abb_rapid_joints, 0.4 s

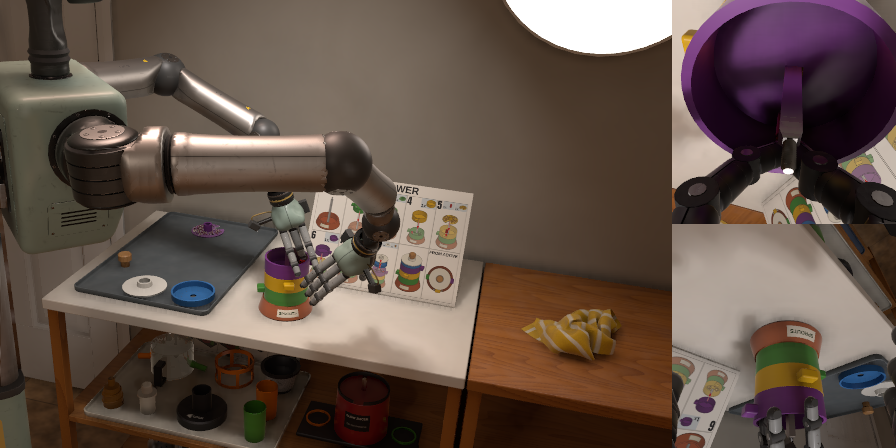R joints 96 30 -125 80 -30 30 -32, 604 -85 167, -4 54 -84, -100 -7 0, 126, tips 0 -75 145, 23 74 147, 0 74 147, -23 74 147. L joints 90 29 -112 91 -52 -12 38, 625 110 151, 31 -15 -94, 38 93 -3, 0, tips 0 8 144, 23 -89 140, 0 -4 145, -23 -86 142. Torso joints 844. Base. Camera -217 -1292 937, 51 76 -39, 84 -53 6
T_ROB_R: MoveAbsJ [95.6,29.7,-125.4,80.3,-30.4,30.1,-32.3], vmax, fine, tool0;
T_ROB_R: g_MoveTo 126.1;
T_ROB_R: Set_thumb [0.0,-75.3,145.1];
T_ROB_R: Set_index [23.0,73.7,146.7];
T_ROB_R: Set_middle [0.0,73.7,146.7];
T_ROB_R: Set_ring [-23.0,73.7,146.7];
T_ROB_L: MoveAbsJ [90.3,29.3,-111.7,91.0,-51.7,-11.7,37.9], vmax, fine, tool0;
T_ROB_L: g_MoveTo 0.0;
T_ROB_L: Set_thumb [0.0,7.8,144.3];
T_ROB_L: Set_index [23.0,-89.1,140.0];
T_ROB_L: Set_middle [0.0,-3.8,145.4];
T_ROB_L: Set_ring [-23.0,-86.2,141.8];
Set_torso [844.3];
Set_base [0.0,0.0,0.0];

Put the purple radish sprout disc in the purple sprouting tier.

T_ROB_R: MoveAbsJ [96.6,30.2,-125.2,81.4,-30.9,30.0,-31.9], vmax, fine, tool0;
T_ROB_R: Set_index [23.0,73.6,146.8];
T_ROB_R: Set_middle [0.0,73.6,146.8];
T_ROB_R: Set_ring [-23.0,73.6,146.8];
T_ROB_L: MoveAbsJ [96.4,34.3,-111.3,96.1,-55.7,-9.7,42.0], vmax, fine, tool0;
T_ROB_L: g_MoveTo 38.9;
T_ROB_L: Set_thumb [0.0,29.5,144.7];
T_ROB_L: Set_index [23.0,-98.8,132.3];
T_ROB_L: Set_middle [0.0,-28.3,147.2];
T_ROB_L: Set_ring [-23.0,-99.2,131.8];
Set_torso [837.0];
Set_base [0.2,-0.1,0.0];
